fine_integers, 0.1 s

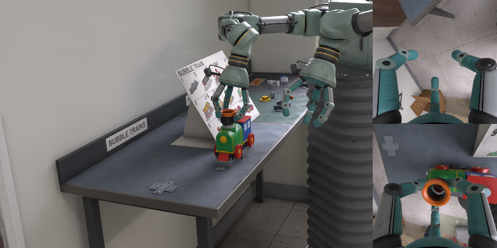R 556 18 151, 31 8 -95, -91 -25 -32, 42, tips 0 -28 146, 25 15 146, -25 16 146. L 458 299 200, 45 8 -89, -62 -69 -37, 73, tips 0 45 147, 39 -22 146, -39 -22 147. Base. Camera 1082 1353 566, -27 -92 -29, -95 31 -7
55611,1786,15140,-22837,17459,-2950,4237,0,-2791,14567,2539,1534,14597,-2550,1578,14599,45771,29931,19974,-26161,10786,-5754,7343,0,4481,14678,3869,-2216,14616,-3888,-2218,14663,0,0,0

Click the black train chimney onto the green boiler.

55648,1776,14004,-22828,17467,-2962,2745,0,-1587,14157,354,611,13596,-370,643,13605,45758,29959,19978,-26153,10784,-5762,7401,0,4504,14681,3901,-2225,14620,-3942,-2221,14647,6,7,6
